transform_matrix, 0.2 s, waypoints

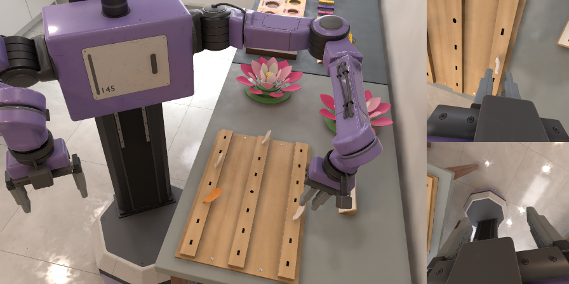R 421 -212 234, 0 0 -100, 0 -100 0, 94. L 518 318 99, -15 -22 -96, 54 80 -27, 20. Base. Camera 958 -93 840, -66 25 -70, 35 94 1
right matrix: 1.000 0.000 0.000 0.421 0.000 -1.000 0.000 -0.212 0.000 0.000 -1.000 0.234; gripper: 0.094
left matrix: -0.826 0.544 -0.149 0.518 0.564 0.796 -0.220 0.318 -0.001 -0.265 -0.964 0.099; gripper: 0.020
base: 0.000 0.000 0.000

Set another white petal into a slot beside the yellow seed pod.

left matrix: -0.830 0.540 -0.143 0.518 0.558 0.799 -0.222 0.319 -0.005 -0.264 -0.965 0.096
